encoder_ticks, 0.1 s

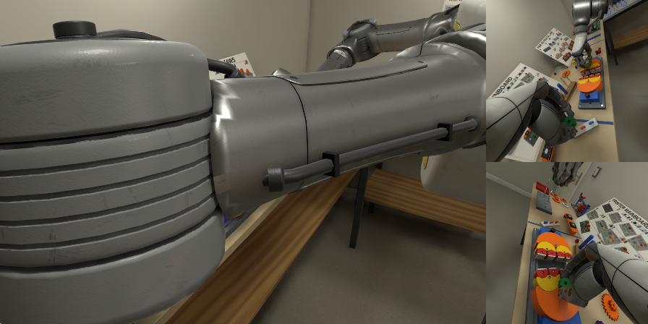R joints 66 54 -88 124 42 -43 44, 542 -57 79, -1 0 -100, 55 83 -1, 16, tips 16 35 134, 26 66 135, 6 68 135, -11 47 60. L joints 55 88 -64 134 80 -40 8, 519 269 184, 0 0 -100, -58 81 0, 16, tips 16 -33 133, 26 -65 135, 6 -66 135, -11 -47 60. Torso joints 733. Base. Camera 98 682 533, 47 -76 -45, -85 -53 0
2798,2662,1042,3456,2530,1559,2553,16,16,35,134,26,66,135,6,68,135,-11,47,60,2669,3052,1318,3576,2960,1593,2137,16,16,-33,133,26,-65,135,6,-66,135,-11,-47,60,733,0,0,2048

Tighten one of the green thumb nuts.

2723,2623,1103,3484,2384,1366,2791,1,16,51,129,24,58,132,6,61,132,-11,46,61,2669,3051,1318,3575,2960,1593,2137,1,10,-48,129,25,-58,133,6,-58,132,-12,-46,60,733,0,0,2048
